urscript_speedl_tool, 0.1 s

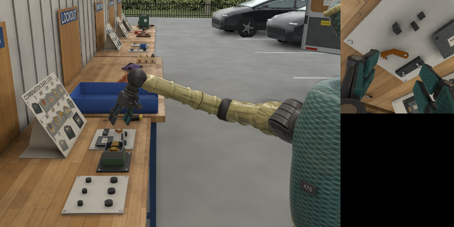R -230 582 1558, -38 91 15, -77 -23 -59, 67. Base. Camera 660, 1 33 94, 100 -2 0

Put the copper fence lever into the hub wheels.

speedl(in_tool([0.005, 0.006, -0.010, -0.24, -0.56, -0.80]), a=5)
rq_move(103)
set_base([0.000, 0.000, 0.00])
